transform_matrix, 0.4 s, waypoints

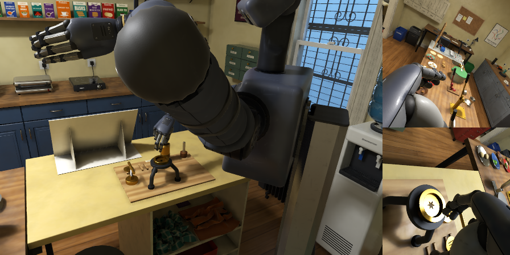R 534 -260 163, 23 -3 -97, -9 99 -5, 60, tips 15 12 124, 24 87 125, 6 87 125, -10 40 65, -21 39 58. L 434 308 681, 92 -14 -37, -19 -98 -9, 96, tips 15 12 123, 21 -106 124, 4 -106 125, -13 -107 122, -28 -104 102. Base. Camera -84 744 760, 39 -83 -39, -89 -45 4
right matrix: -0.970 -0.087 0.227 0.534 -0.096 0.995 -0.031 -0.260 -0.223 -0.052 -0.973 0.163; gripper: 0.060; thumb: 0.015 0.012 0.124; index: 0.024 0.087 0.125; middle: 0.006 0.087 0.125; ring: -0.010 0.040 0.065; little: -0.021 0.039 0.058
left matrix: 0.351 -0.186 0.918 0.434 -0.150 -0.979 -0.140 0.308 0.924 -0.088 -0.372 0.681; gripper: 0.096; thumb: 0.015 0.012 0.123; index: 0.021 -0.106 0.124; middle: 0.004 -0.106 0.125; ring: -0.013 -0.107 0.122; little: -0.028 -0.104 0.102
base: 0.000 0.000 0.000

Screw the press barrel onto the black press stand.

right matrix: -0.923 0.338 0.184 0.567 0.340 0.940 -0.020 -0.332 -0.180 0.044 -0.983 0.144; gripper: 0.063; thumb: 0.015 0.008 0.124; index: 0.024 0.086 0.126; middle: 0.006 0.086 0.125; ring: -0.010 0.040 0.067; little: -0.021 0.039 0.059
left matrix: 0.352 -0.185 0.918 0.435 -0.150 -0.979 -0.140 0.308 0.924 -0.088 -0.372 0.681
